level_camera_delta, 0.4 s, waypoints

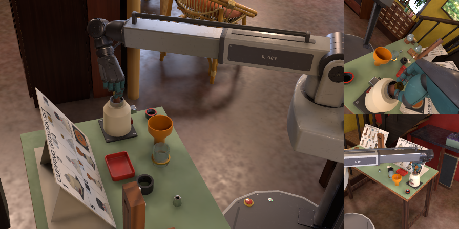R -142 957 1249, -1 100 -1, 46 0 -89, 16, tips 14 30 122, 24 61 122, 6 61 123, -8 29 64, -17 31 56. Camera 1132, 4 64 77, 100 -6 0

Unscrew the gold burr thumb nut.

R501500501500510500504t499498500i500502500m501502500r500500499l501500501
